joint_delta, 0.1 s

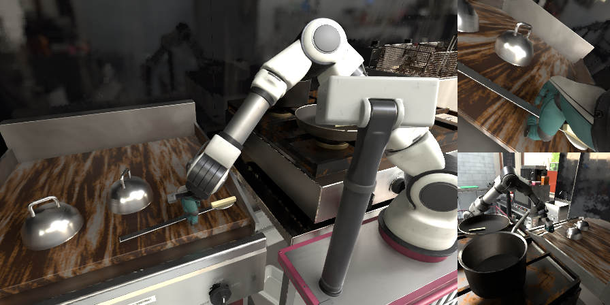R joints -40 44 44 107 -85 61 128, 550 446 -2, -1 4 -100, 100 9 0, 16, tips 17 25 107, 17 68 108, 7 44 73, -10 40 66. Camera -6 533 497, 83 -32 -46, -36 -93 -1

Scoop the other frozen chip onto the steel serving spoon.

R499498499502501503505499t500500500i500500500m499500501r500500500
